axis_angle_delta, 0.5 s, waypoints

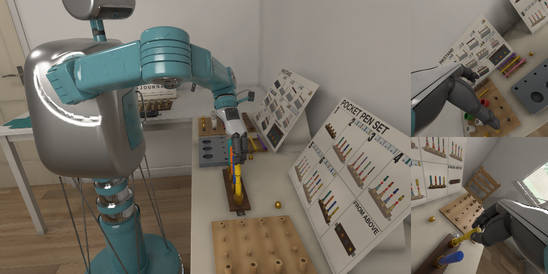R 472 -279 148, 0 -8 -100, 9 -99 8, 8, tips 15 35 124, 24 57 126, 6 59 125. L 409 238 225, 0 0 -100, -100 0 0, 96, tips 15 12 123, 21 -106 124, 4 -106 125. Base. Camera 388 -909 492, 0 92 -40, 100 -3 -7

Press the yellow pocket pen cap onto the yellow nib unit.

right position: 0.0 -0.1 -1.2; rotation: -0.09 0.35 -0.93 0.7; gripper: 0.0; thumb: 0.2 0.9 -0.2; index: -0.1 -0.4 -0.1; middle: 0.0 -0.5 -0.2
left position: 0.0 0.0 0.0
base: 0.0 0.0 0.0
